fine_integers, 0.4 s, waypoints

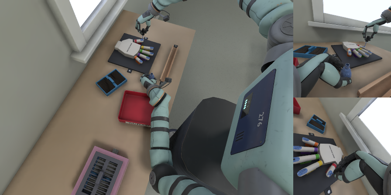R 566 -395 892, 1 0 -100, 82 57 1, 9, tips 13 26 105, 20 47 105, 5 48 105. L 417 -193 823, 3 -78 -63, -100 -4 1, 25, tips 13 -19 104, 19 -56 106, 3 -56 105. Base. Camera 268 227 1513, 15 -40 -90, -90 -44 5
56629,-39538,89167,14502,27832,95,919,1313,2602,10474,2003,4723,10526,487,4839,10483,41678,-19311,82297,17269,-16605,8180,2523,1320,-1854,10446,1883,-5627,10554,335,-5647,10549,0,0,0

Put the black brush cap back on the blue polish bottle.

56132,-39862,89184,14511,27854,59,0,1357,4490,9881,1874,3983,10213,421,3736,9932,41712,-19330,82268,17268,-16605,8182,1066,1533,-4781,9436,1711,-3675,9854,378,-4501,10134,18,0,-1
